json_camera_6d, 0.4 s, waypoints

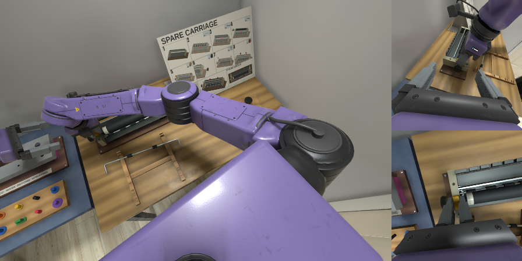R -393 2 677, -11 27 96, 87 -44 23, 15. L -489 16 584, 67 -26 69, 63 69 -35, 94. Base. Head -36 63. Camera 1499, 0 -46 -89
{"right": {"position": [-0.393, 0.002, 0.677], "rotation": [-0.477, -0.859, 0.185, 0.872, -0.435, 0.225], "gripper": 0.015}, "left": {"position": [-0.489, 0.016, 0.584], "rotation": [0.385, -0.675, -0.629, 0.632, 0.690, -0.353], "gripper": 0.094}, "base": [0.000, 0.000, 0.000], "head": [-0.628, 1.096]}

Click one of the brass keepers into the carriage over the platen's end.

{"right": {"position": [-0.392, 0.000, 0.674], "rotation": [-0.478, -0.857, 0.192, 0.872, -0.435, 0.225], "gripper": 0.000}, "left": {"position": [-0.493, 0.014, 0.588], "rotation": [0.388, -0.678, -0.625, 0.634, 0.688, -0.353], "gripper": 0.094}, "base": [0.000, 0.000, 0.000], "head": [-0.628, 1.096]}
